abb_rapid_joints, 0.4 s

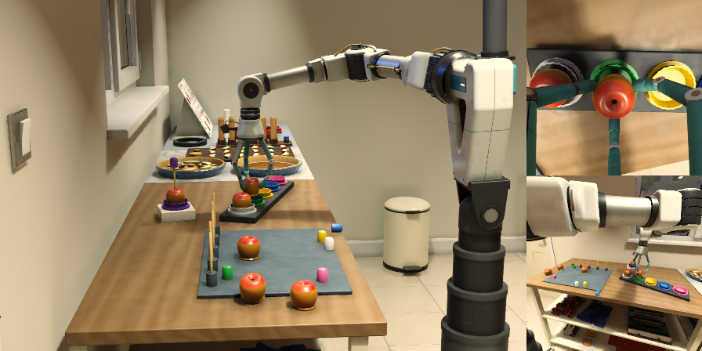R joints 102 70 -112 76 -84 78 -38, 542 -498 881, 0 0 -100, -73 -68 0, 50, tips 0 -32 199, 28 16 200, -26 15 199. Torso joints 339. Base. Camera 571 1597 1379, -3 -98 -22, -100 3 -1
MoveAbsJ [102.4,70.0,-111.7,75.9,-84.1,78.4,-38.5], vmax, fine, tool0;
g_MoveTo 50.1;
Set_thumb [0.0,-32.2,199.3];
Set_index [27.9,16.0,199.7];
Set_middle [-25.8,15.1,199.2];
Set_torso [339.3];
Set_base [0.0,0.0,0.0];

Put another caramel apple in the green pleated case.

MoveAbsJ [99.7,69.6,-112.0,75.4,-84.1,75.5,-38.5], vmax, fine, tool0;
g_MoveTo 36.1;
Set_thumb [0.0,-30.3,199.3];
Set_index [24.9,14.0,199.7];
Set_middle [-23.9,13.9,199.1];
